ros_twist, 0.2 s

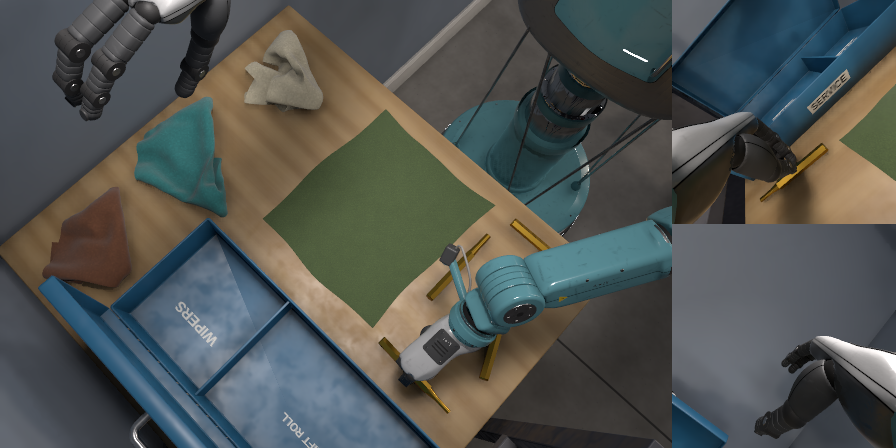R 761 -201 1383, 67 0 -74, 74 -1 67, 80, tips 15 -1 124, 21 94 125, 4 95 125. L 697 114 900, 7 0 -100, -100 4 -7, 0, tips 15 -42 124, 21 -52 126, 4 -52 125. Base. Camera 821 64 1773, -21 -20 -96, -70 72 1

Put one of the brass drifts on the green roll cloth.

right_twist: {linear: {x: 0.000, y: 0.000, z: 0.000}, angular: {x: 0.00, y: 0.00, z: 0.00}}
right_gripper: {position: 0.081}
right_thumb: {thumb_x: 0.000, thumb_y: 0.000, thumb_z: 0.000}
right_index: {index_x: 0.000, index_y: 0.000, index_z: 0.000}
right_middle: {middle_x: 0.000, middle_y: 0.000, middle_z: 0.000}
left_twist: {linear: {x: 0.005, y: 0.004, z: -0.009}, angular: {x: 0.00, y: -0.06, z: -0.04}}
left_gripper: {position: 0.000}
left_thumb: {thumb_x: -0.001, thumb_y: 0.005, thumb_z: 0.000}
left_index: {index_x: 0.004, index_y: -0.003, index_z: 0.004}
left_middle: {middle_x: 0.000, middle_y: -0.007, middle_z: 0.003}
cmd_vel: {linear: {x: 0.000, y: 0.000}, angular: {z: 0.00}}
